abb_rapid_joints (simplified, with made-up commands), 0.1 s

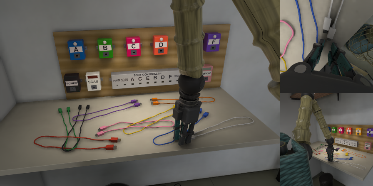R joints 151 21 -61 139 67 -22 -155, 270 -592 25, 7 3 -100, -47 88 -1, 23. Torso joints 609. Base. Camera 386 39 527, 6 -89 -44, -100 -6 -3
MoveAbsJ [151.0,20.6,-61.5,138.9,66.9,-22.2,-155.1], v10, fine, tool0;
g_MoveTo 22.9;
Set_torso [609.2];
Set_base [0.0,0.0,0.0];

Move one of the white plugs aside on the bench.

MoveAbsJ [151.1,20.9,-61.2,138.9,67.1,-21.8,-155.3], v20, fine, tool0;
